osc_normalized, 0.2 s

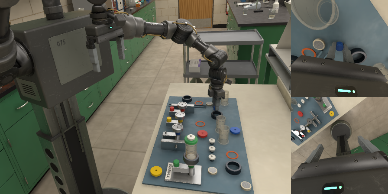R 315 -33 496, 0 0 -100, 0 -100 0, 110. L 461 601 27, 0 0 -100, 70 -71 0, 22. Camera 826 -561 738, -52 72 -46, 83 55 -9

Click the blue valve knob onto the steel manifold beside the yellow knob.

[0.000, 0.000, 0.000, 0.000, 0.000, 0.000, -1.00, -0.004, -0.017, 0.087, 0.000, 0.000, 0.000, 0.78]
